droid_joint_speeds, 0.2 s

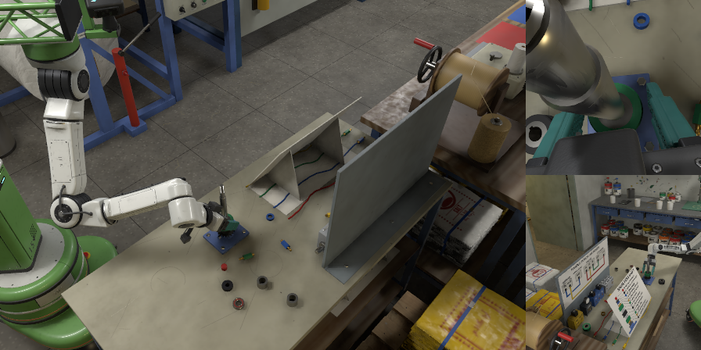R joints 104 37 -89 113 69 -77 -43, 752 -205 85, 48 47 -74, 70 -72 0, 70. Torso joints 498. Base. Camera 792 -1134 1231, 6 70 -72, 100 -8 0

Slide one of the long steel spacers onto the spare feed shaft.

[0.02, -0.01, -0.01, 0.01, -0.01, 0.00, -0.01, 0.26, 0.000, 0.000, 0.000, 0.00]
